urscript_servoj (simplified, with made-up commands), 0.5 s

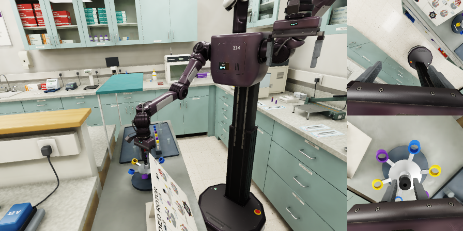R joints 42 4 -8 42 -45 -78 43, 626 -176 133, 3 1 -100, 9 -100 0, 37. L joints -7 144 20 100 -84 54 117, 423 355 607, 0 0 -100, 0 -100 0, 110. Torso joints 940. Base. Camera 1098 518 684, -66 -66 -36, -70 72 -5
right: servoj([0.7307, 0.0685, -0.1430, 0.7329, -0.7884, -1.3579, 0.7545])
right: rq_move(169)
left: servoj([-0.1233, 2.5175, 0.3453, 1.7451, -1.4646, 0.9388, 2.0380])
left: rq_move(0)
set_torso([0.940])
set_base([0.000, 0.000, 0.0000])

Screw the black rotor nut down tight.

right: servoj([0.7701, 0.0563, -0.1388, 0.6662, -0.7730, -1.3749, 0.7348])
right: rq_move(209)
left: servoj([-0.1225, 2.5175, 0.3449, 1.7455, -1.4654, 0.9394, 2.0373])
